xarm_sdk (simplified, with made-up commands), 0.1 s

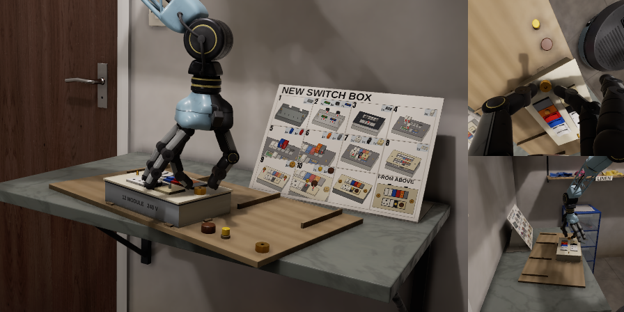R 590 -388 96, -1 3 -100, -70 72 3, 29, tips 0 -28 175, 30 106 171, 0 25 177, -30 103 172. Camera -355 -970 374, 86 46 -20, 48 -88 4
arm.set_servo_cartesian([590.0, -388.1, 96.3, 178.5, 0.5, -135.8])
arm.set_gripper_position(164)
arm.move_thumb(0.0, -28.0, 175.5)
arm.move_index(30.3, 106.1, 170.8)
arm.move_middle(0.0, 24.7, 177.3)
arm.move_ring(-30.3, 103.4, 171.5)

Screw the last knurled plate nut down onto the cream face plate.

arm.set_servo_cartesian([587.4, -392.0, 101.8, 178.5, 0.5, -132.8])
arm.set_gripper_position(278)
arm.move_thumb(0.0, -38.0, 175.5)
arm.move_index(30.3, 120.8, 160.2)
arm.move_middle(0.0, 35.5, 178.2)
arm.move_ring(-30.3, 121.3, 160.3)
